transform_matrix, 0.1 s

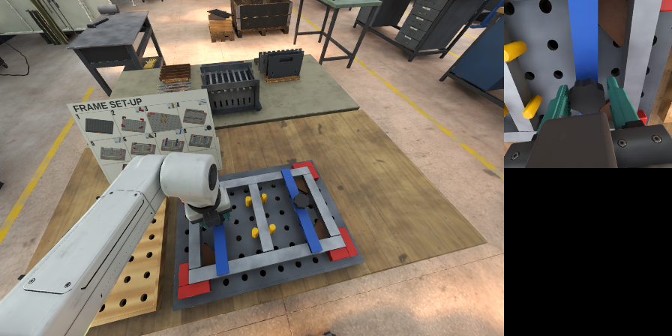R 683 247 75, 0 0 -100, -14 99 0, 50. Base. Head -12 55. Camera 513 180 541, 56 -12 -82, -21 -98 0
matrix: -0.990 -0.139 -0.003 0.683 -0.139 0.990 -0.001 0.247 0.003 -0.001 -1.000 0.075; gripper: 0.050
base: 0.000 0.000 0.000
head: -0.208 0.960

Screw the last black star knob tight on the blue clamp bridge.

matrix: -0.967 -0.254 -0.003 0.683 -0.254 0.967 -0.001 0.246 0.003 -0.001 -1.000 0.075
head: -0.206 0.961
